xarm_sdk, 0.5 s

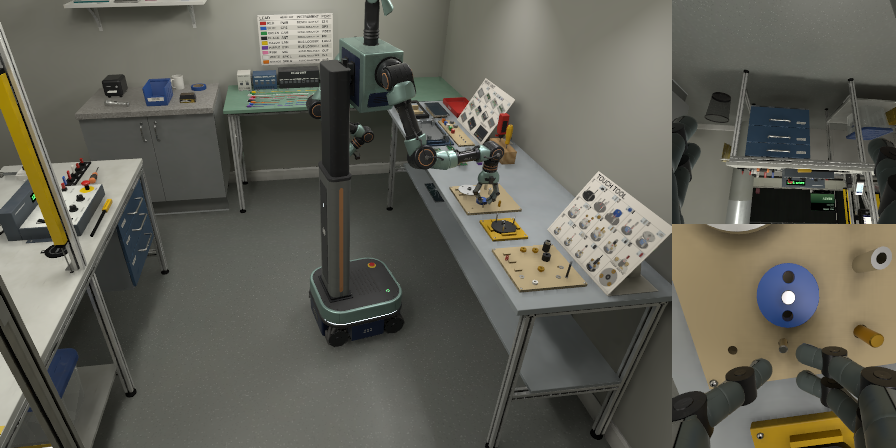R 461 -385 905, 2 0 -100, 96 -28 2, 18, tips 0 -18 145, 12 17 146, -12 17 146. L -27 298 848, -76 10 -65, -14 -99 0, 126, tips 0 75 145, 12 -74 147, -12 -74 147. Base. Camera -720 -1947 1964, 25 80 -54, 95 -30 -1
right.set_servo_cartesian([460.9, -385.3, 904.8, 178.9, -0.3, 73.8])
right.set_gripper_position(119)
right.move_thumb(0.0, -17.8, 145.1)
right.move_index(11.5, 17.1, 146.1)
right.move_middle(-11.5, 16.9, 146.1)
left.set_servo_cartesian([-27.4, 298.5, 847.8, 179.7, 49.8, -8.2])
left.set_gripper_position(850)
left.move_thumb(0.0, 75.1, 145.5)
left.move_index(11.5, -74.1, 146.5)
left.move_middle(-11.5, -74.1, 146.5)
base.move(0.0, 0.0, 0.0)

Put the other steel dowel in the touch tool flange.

right.set_servo_cartesian([460.6, -383.6, 899.8, 179.1, -0.5, 72.0])
right.set_gripper_position(132)
right.move_thumb(0.0, -19.0, 145.4)
right.move_index(11.5, 18.4, 146.3)
right.move_middle(-11.5, 18.1, 146.3)
left.set_servo_cartesian([-27.7, 298.2, 847.9, 179.7, 49.8, -8.2])
